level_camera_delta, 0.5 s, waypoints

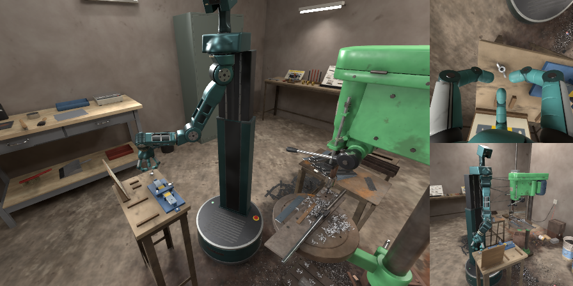R -423 677 957, 0 100 0, 34 0 -94, 30, tips 0 -23 136, 20 12 136, -20 12 136. Base. Camera 1503, -2 47 88, 100 4 0

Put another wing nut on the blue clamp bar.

R502543501500500500499t500502500i499499500m501499500 B500500500
